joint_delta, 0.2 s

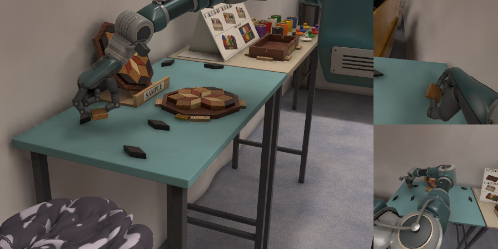R joints 90 15 -106 80 79 -39 23, 606 122 42, 0 1 -100, 65 76 0, 19, tips 17 22 107, 17 70 108, 7 43 65, -10 41 58, -21 40 53. Torso joints 651. Base. Camera -24 1041 479, 37 -85 -39, -92 -40 1

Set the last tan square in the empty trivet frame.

R512583496612486498496485t500505498i501493497m500500499r500501499l500501499 B500500500
